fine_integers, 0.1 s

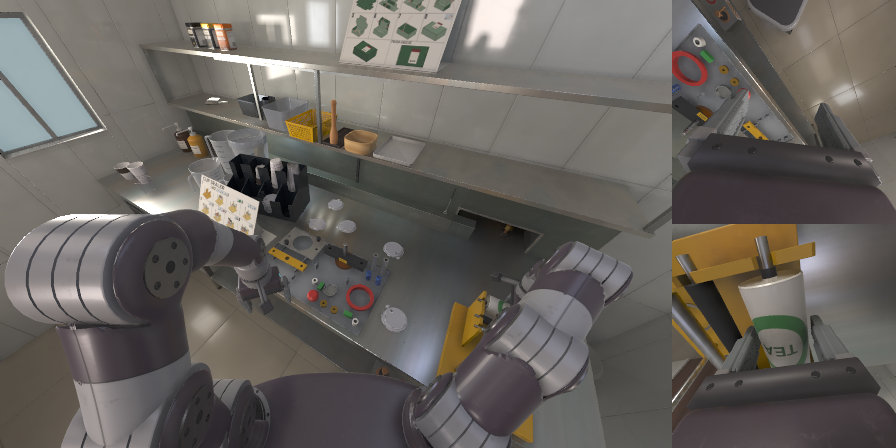R 355 -572 150, -3 -4 -100, 85 -52 0, 71. L 322 186 296, 1 0 -100, -28 96 0, 94. Base. Camera 24 -1 882, 72 0 -69, 0 -100 0
35520,-57156,15037,27174,15232,-705,7107,32164,18629,29575,-4405,31040,-34,9400,0,0,0

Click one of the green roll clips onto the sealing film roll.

35539,-57134,16682,27170,15238,-710,7107,32205,18579,29582,-4401,31037,-16,9400,-4,-10,-2
